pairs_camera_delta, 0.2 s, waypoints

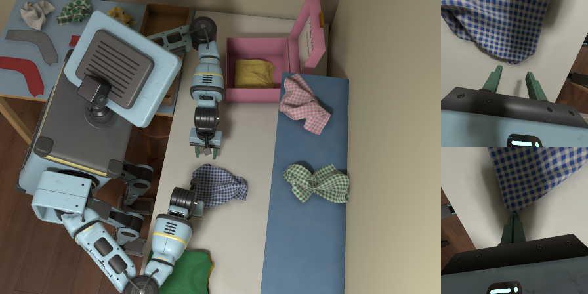R -111 235 1648, 3 34 94, 99 12 -7, 1. L -53 29 1715, -1 61 79, -99 -12 8, 50. Base. Camera 2399, -1 -44 -90

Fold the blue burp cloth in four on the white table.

R: rotation rx=+0.0 ry=+0.0 rz=+0.1 grip=-1 | L: position x=+0 y=+0 z=+1 rotation rx=+0.2 ry=+1.4 rz=+1.6 | base forward=+0 left=+0 turn_left=+0.0
